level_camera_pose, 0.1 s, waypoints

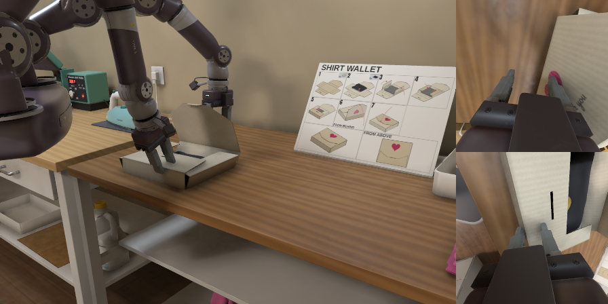R -184 345 1038, 18 94 30, 57 -35 74, 36. L -46 311 1256, -6 99 -8, -63 -10 -77, 70. Base. Camera 397, -1 29 96, 100 4 0
R454586509518594530557465574036 L488578564494599492437490423070 B500500500

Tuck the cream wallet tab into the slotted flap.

R454586509518593531557465574036 L483576558494600492437490423094
